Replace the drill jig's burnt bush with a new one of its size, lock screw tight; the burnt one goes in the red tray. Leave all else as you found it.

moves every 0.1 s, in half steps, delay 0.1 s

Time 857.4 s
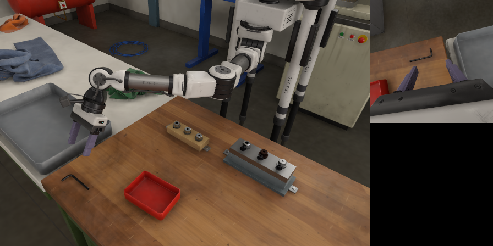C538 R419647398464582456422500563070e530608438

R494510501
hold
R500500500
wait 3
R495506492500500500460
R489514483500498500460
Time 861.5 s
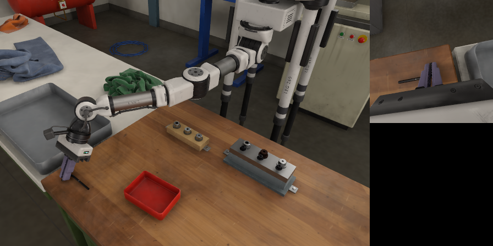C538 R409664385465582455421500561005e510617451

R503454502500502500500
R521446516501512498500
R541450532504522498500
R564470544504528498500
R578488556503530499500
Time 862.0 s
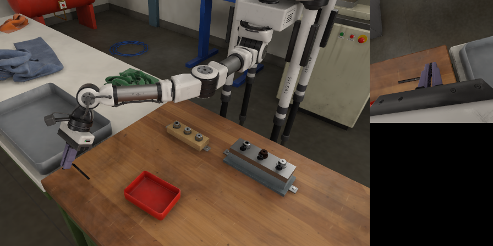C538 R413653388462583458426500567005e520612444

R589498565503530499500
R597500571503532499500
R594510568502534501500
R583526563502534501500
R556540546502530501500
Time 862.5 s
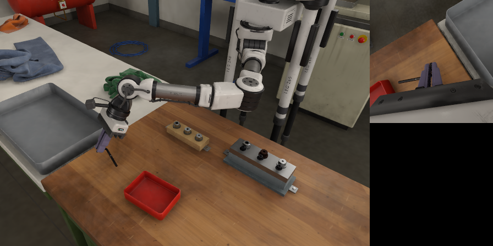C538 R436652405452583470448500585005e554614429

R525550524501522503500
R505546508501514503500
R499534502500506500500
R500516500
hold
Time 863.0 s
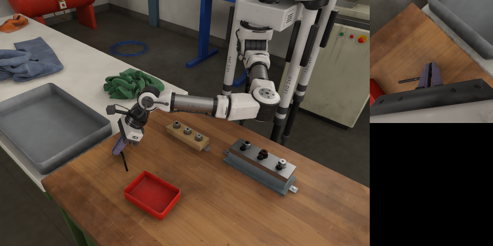C538 R443663411447582479463500593005e565621428

hold
hold
R500504500
R500508500
R500512500
R500512500
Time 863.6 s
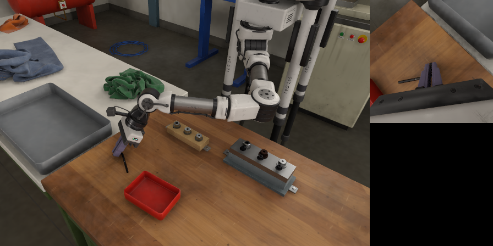C538 R443664411447582479463500593005e565622428

R500510500
R500500500
hold
hold
hold
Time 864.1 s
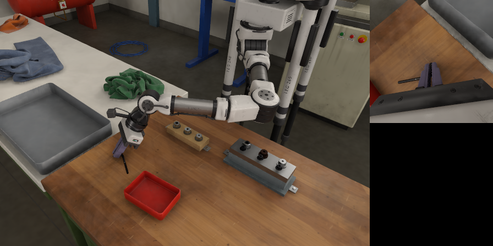C538 R443666411447582479463500593005e565623428

hold
hold
R500500500500500500517
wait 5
R500500500500500500540
R500492500500500500540
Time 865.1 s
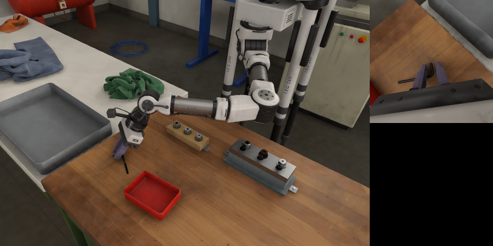C538 R443666411447582479463500593022e565623428

R500478500500500500534
R501470498505484496500
R505474496514460490500
R508476495519440486500
R509474497518426483500
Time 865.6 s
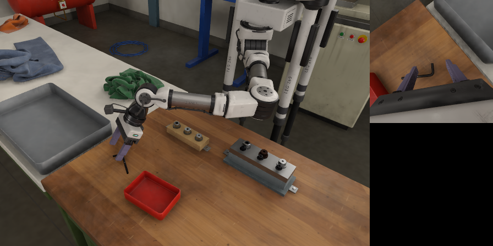C538 R444661410453585476451497587070e562619428

R510472495514418483500
R510472495507416486500
R510474499502414489500
R509476504495414492500
R510482511490418493500
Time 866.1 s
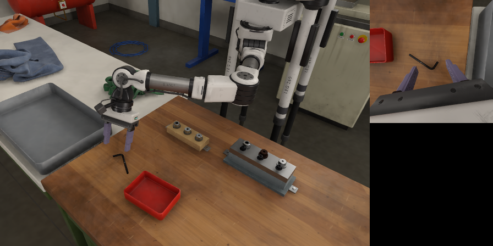C538 R446653410486592464405498531070e545608432

R508490517484424495500
R506496516483436496500e448474528
R506500513487454498500e461470523
R505498508491472499500e477472516
R502500504496488499500e489478510
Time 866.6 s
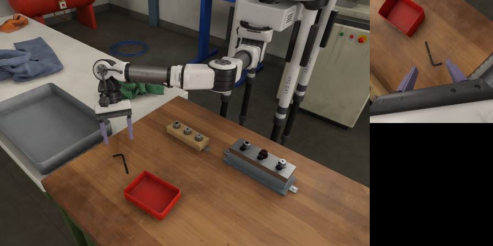C538 R448651413516588454405501469070e530601439

R500502500
R500502500500500500500
hold
R500500500
R500500500500500500460
R501506496500500500460
R502518489500500500460
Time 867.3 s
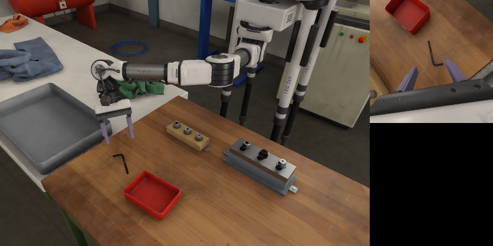C538 R449651414518587453407500464070e528599440

R506538480
R509556472502498501460
R509558475502498501470
R505544484
R502526494
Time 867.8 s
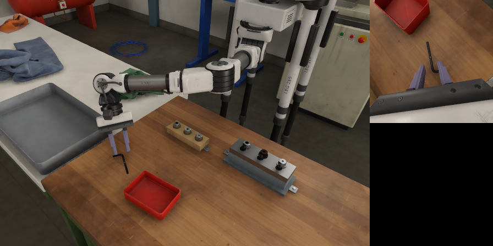C538 R450661408519587454407500463028e529604438

R501510498
hold
hold
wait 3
R500504500
R500510500
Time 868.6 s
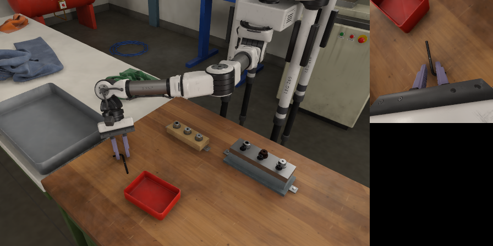C538 R451665408518587454407500463022e530606438

R500512500
R500500500
hold
hold
hold
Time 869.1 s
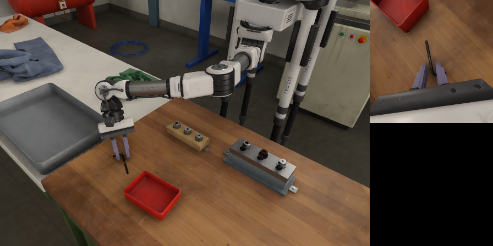C538 R450665408518587454407500463022e530606438

hold
hold
R500500500500500500478
hold
hold
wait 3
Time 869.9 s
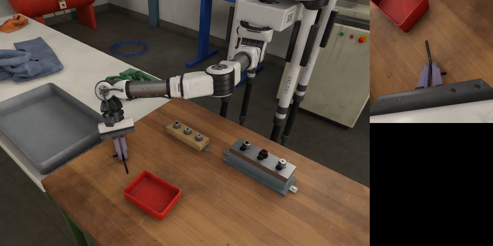C538 R451665408518587454407500463006e530606438

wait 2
R500488500
R501472498499498502500
R508446498499494509500
R518424498500486519500
R531404496501478527500
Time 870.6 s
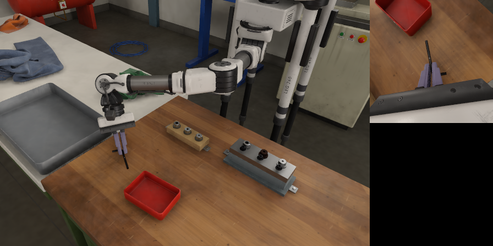C538 R452657408516587454408496460006e531603437

R538392493503474533500
R540386493503472535500
R545388493505470537500
R558398492507468538500
R574412489508466539500
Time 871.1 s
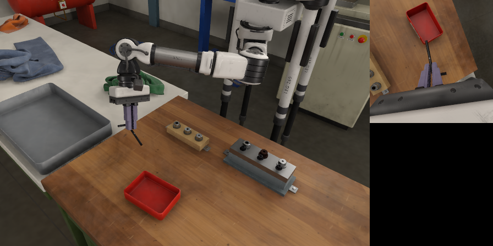C538 R463629406498591459427470438006e551591433

R592436486510466540500
R605460485513466539500e634524492
R612480485515468536500e637544499
R615494484514470533500
R617500485514472533500
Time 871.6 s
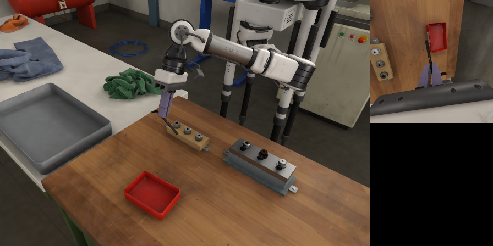C538 R489616403477590464463458417006e584594430

R617500485517472533500
R617500485518472531500
R617500485518472531500
R617498485520472532500
R617498485521472530500
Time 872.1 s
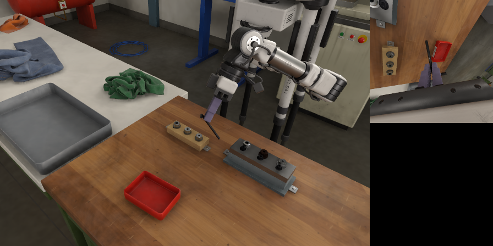C538 R521616399459586469498465406006e617610440

R615500484524474530500
R614504486524476530500e561568561
R607512486523476527500e550570559
R596522488522478524500
R571526489519484519500
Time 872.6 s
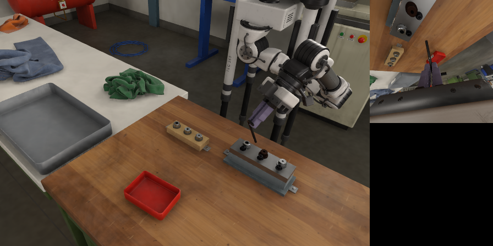C538 R551617395442578475527489404006e636628456

R548522493513490513500
R525514498507494507500
hold
hold
hold
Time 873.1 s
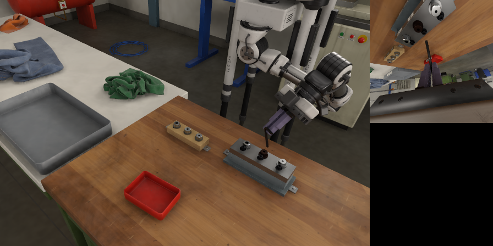C538 R561621394437574477534500406006e640636463

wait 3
R500508500
R497520501
R494534501500498500500
R492542502
R490536501500498500500
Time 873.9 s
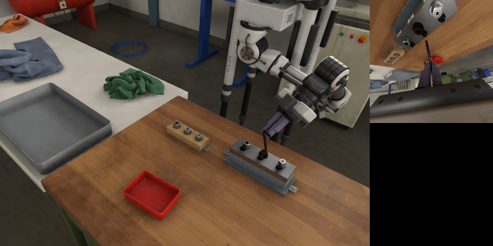C538 R560625394437575477535500406006e640638464

R491524499
R493512500
R494508498
R494506498
R494506498
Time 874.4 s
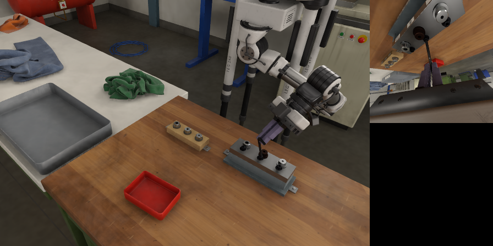C538 R558631394438575476536500407006e639642465

R498504499498500506500
R503500502497500512500
R509498504494500517500
R511498505491500521500
R514500504492498523500
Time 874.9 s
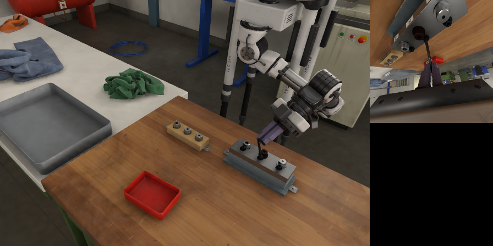C538 R558632394432569475536500407006e639647468

R516502505492500523500
R516502505491500521500
R513504506494500517500
R508504503496500509500
hold
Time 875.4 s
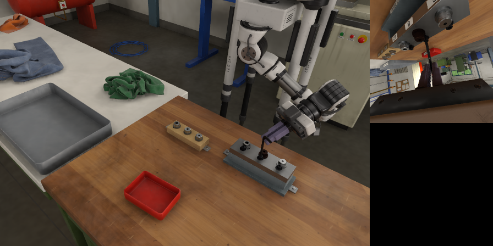C538 R562632396420551469536500407006e637661477

hold
R500500500500500500524
hold
hold
hold
hold
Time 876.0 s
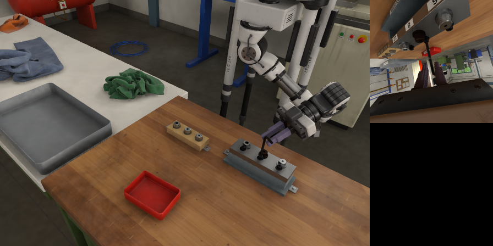C538 R562632396419550469536500407024e636662477

hold
R502500501
R511494505
R523486508499500497500
R537474512495506490500
R544464517487512480500
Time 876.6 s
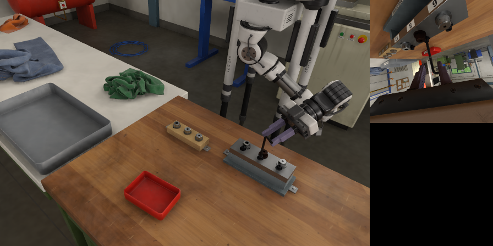C538 R565631397419551469536500407030e637661478

R533462512477526461500
R518466505469540444500
R506468502469550437500
R503470499472556437500e508376448
R494482494475562439500e502366456
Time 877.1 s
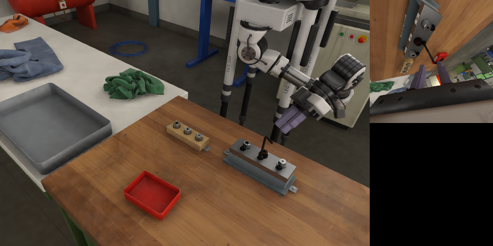C538 R571621399436573477503471404030e644640470

R487498487480566439500e492360461
R479508481488568442500
R475510479493570445500e462354466
R475510479498570451500e454350475
R483506482502564456500e441376473
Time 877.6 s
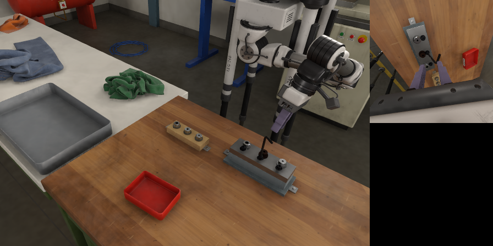C538 R567620395474596492432476430030e639604459

R484504485505550467500e443428470
R488504490505536477500e457466474
R494502494505520489500
hold
hold
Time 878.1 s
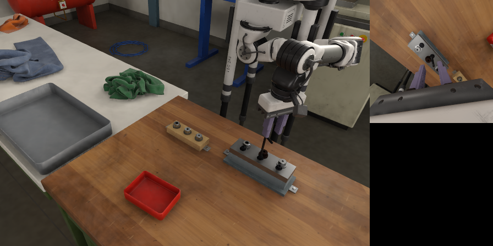C538 R563621392500600501407500464030e627586452

R500500500498500499500
hold
hold
hold
R499514502
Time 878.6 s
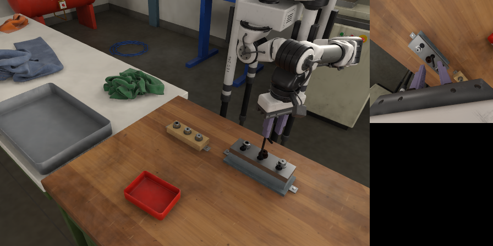C538 R563621392501600500407501464030e627585452

R498530503
R498538503
R496534502499500502470
R497520501
hold
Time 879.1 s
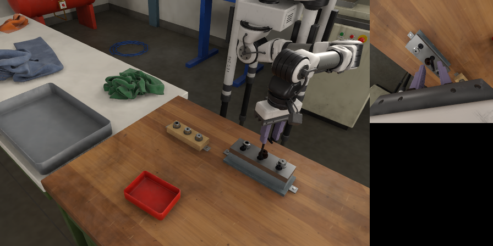C538 R563628392500600500407500464030e628589452

hold
hold
hold
R500500500502498501500
R502500501500486500500
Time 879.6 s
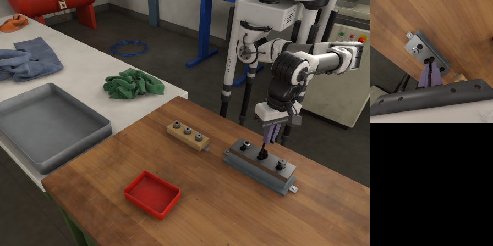C538 R563629392500600500407500464005e629589452

R503500502501470498500
R505500503501452498500
R507500504502438501500
R507500507502420501500
R506500509500410500500
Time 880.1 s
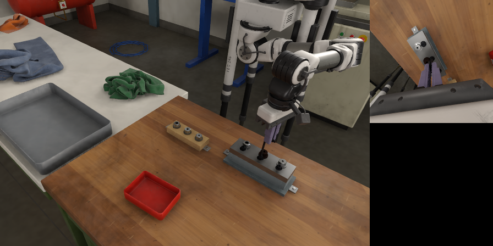C538 R564629393500600500422500438005e629587454

R505500508501422498500
R503500507501440498500
R501500506500458500500
R501500506500470500500
R501500503502476501500
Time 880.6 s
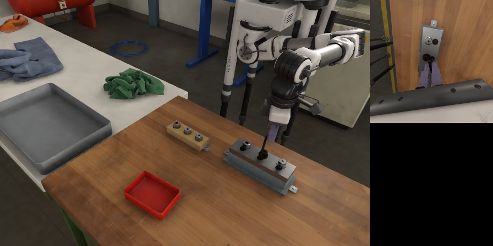C538 R565629395500600500474500403005e630581457

R501500503503480499500
R499500502500488500500
R499500502500496500500
hold
hold
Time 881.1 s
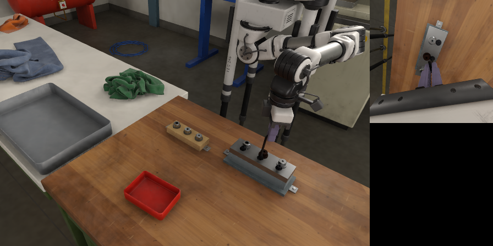C538 R565629395500600500488500401005e630580458

R500500500500500500540
R500500500500500500540
R500500500500500500540
R500500500502500501540
R500500500500500500540
R500500500500500500540
R500500500500500500540
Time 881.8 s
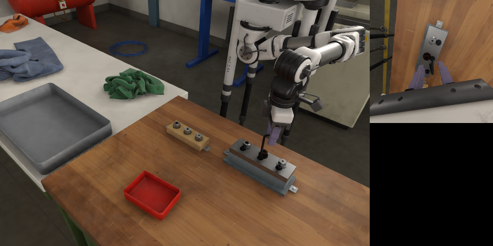C538 R565629395500600500488500401042e630580458

hold
hold
hold
hold
hold
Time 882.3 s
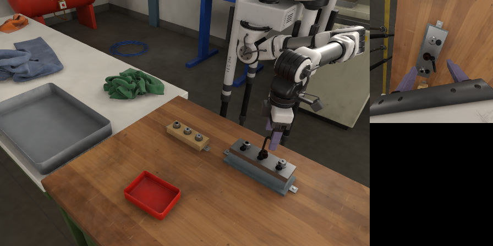C538 R565629395500600500488500401075e630580458

R506500506500502500500
R518500516500504500500
R523500527500508500500e526508522
R520500535500510500500
R516500537500512500500
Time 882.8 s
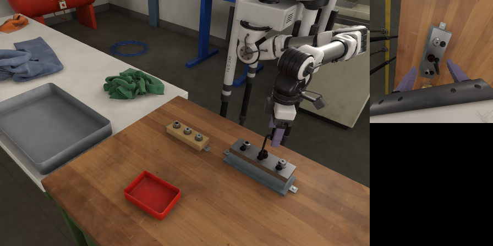C538 R568629400500600500484500401075e633581460

R515498539500514500500
R507498538502516501500
R493500536502516501500
R478500534500516500500
R466500526500518500500
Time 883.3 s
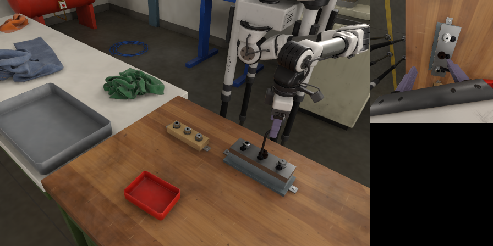C538 R570629409500600500471500404075e639581467

R459500512502518501500
R459500497502518501500
R464500482500518500500
R475500469500518500500
R490500460502518501500
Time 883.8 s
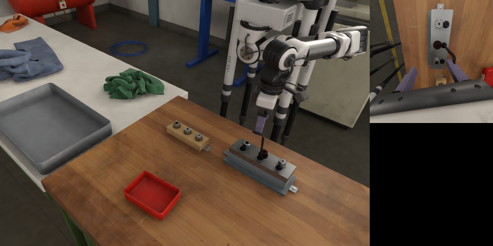C538 R561629409500600500456500410074e635581462

R505502456502518501500
R521502454500518500500
R536502459497516501500
R546500473497516501500
R552500486500516500500
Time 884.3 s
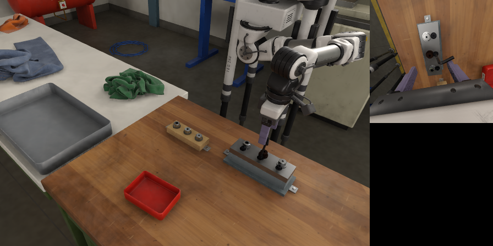C538 R565629399500600500442500418075e632584457

R548500500500516500500
R541500515500516500500
R527500527500516500500e525514524
R514500538500516500500
R498500539500516500500
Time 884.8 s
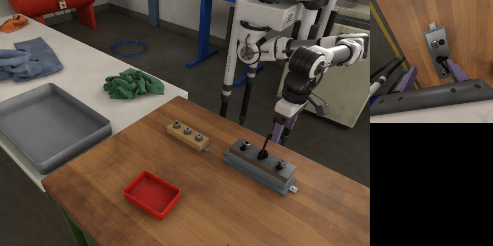C538 R575629401499600500430500428075e638587463

R484498540501516498500
R470498531501518498500
R462500518500518500500
R458500502502518501500
R461500487502518501500
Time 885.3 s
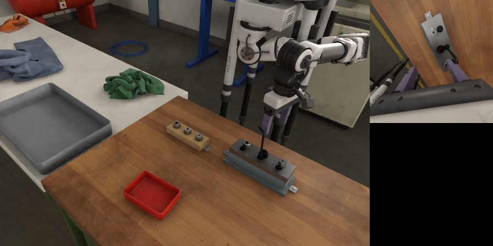C538 R569629408500600500421500439075e640587464

R471502471502518501500
R481502459499518502500
R494502451499518502500
R511502447500518500500
R526500453500516500500
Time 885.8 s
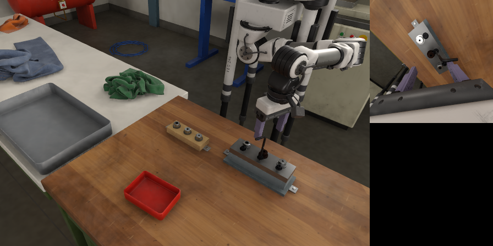C538 R565629399500600501412500453075e633588457

R537500462499516502500
R541500477499516502500
R543500492500516500500
R538500511498516499500e522484529
R531500525498516499500e525476538
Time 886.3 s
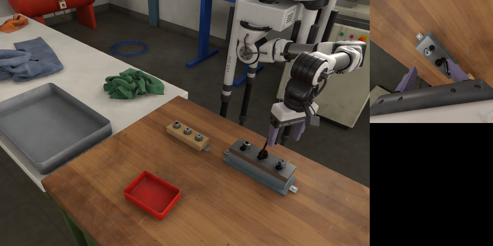C538 R574629393499600501405500468075e634590457

R519500536500516500500e523484534
R504500541502516501500e520498525
R488500540500516500500
R475498534501518498500
R466498523503518499500
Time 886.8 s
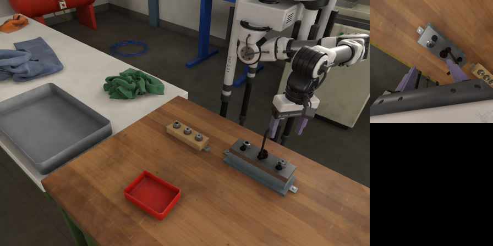C538 R576629402500600500402500482075e640588464

R460500507502518501500
R460502488500518500500
R463502473500518500500
R471502460500518500500
R483502449501518503500
